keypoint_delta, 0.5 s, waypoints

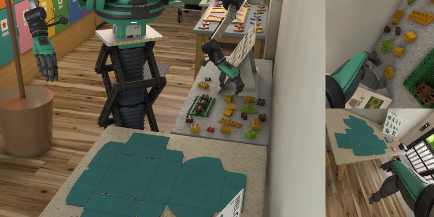R -412 602 1537, 0 100 0, 44 0 -90, 96, tips 15 -12 123, 21 106 124, 4 106 125, -13 107 122, -28 104 102. L 322 791 1831, 11 98 17, -84 0 54, 55, tips 15 -11 124, 23 -81 126, 6 -82 125, -10 -41 66, -21 -39 60. Base. Camera 843, 1 44 90, 100 -2 0

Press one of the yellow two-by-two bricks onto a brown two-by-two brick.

R500500500 L498532498513500492487500508t500492500i500510500m500509500r500500500l500500500 B500500499
